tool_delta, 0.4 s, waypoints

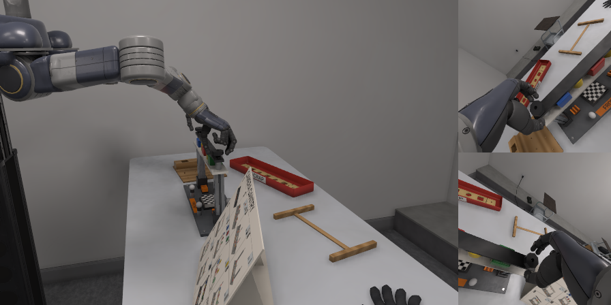R -42 316 1077, 0 100 -1, 100 0 4, 44, tips 15 17 124, 23 76 126, 6 76 125, -10 41 64, -22 39 57. L -129 317 1415, 1 100 0, -100 1 -2, 44, tips 15 -17 124, 24 -76 125, 7 -76 125, -10 -41 64, -22 -40 59. Base. Camera 1340, -1 29 96, 100 2 0

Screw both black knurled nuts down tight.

R499499500500500429501t500499500i500500500m500500500r500499502l501500502 L500499499499500427500t500500500i500499500m500500500r500501502l500500500 B500500500
